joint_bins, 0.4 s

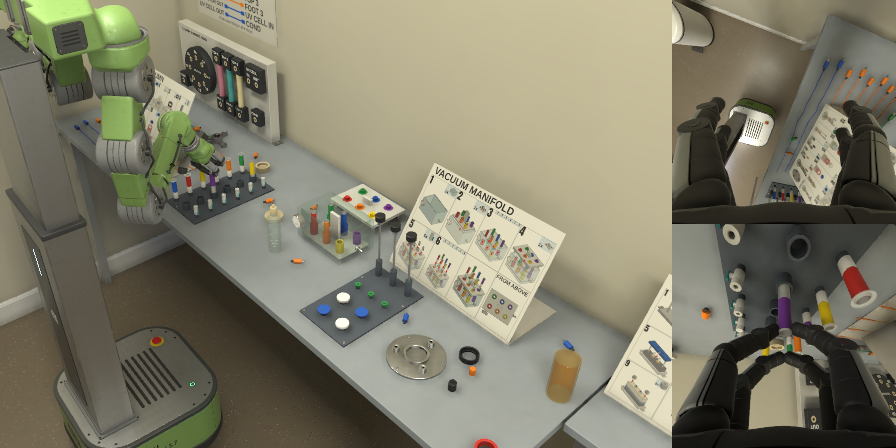R joints -45 -25 24 110 139 93 86, 399 39 108, 53 20 -83, -35 94 0, 10, tips 18 -11 146, 18 15 147, -18 6 143, -18 -6 143. L joints 85 10 79 26 113 156 -133, 121 687 284, 0 -1 -100, 95 32 0, 126, tips 18 74 147, 18 -74 147, -18 -74 147, -18 74 147. Torso joints 785. Base. Camera -469 -1647 1204, 51 64 -58, 78 -63 0

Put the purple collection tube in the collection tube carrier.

167 134 143 129 128 152 98 0 128 128 128 128 128 128 128 129 129 128 127 129 128 128 128 128 128 128 128 255 128 128 128 128 128 128 128 128 128 128 128 128 128 128 128 128
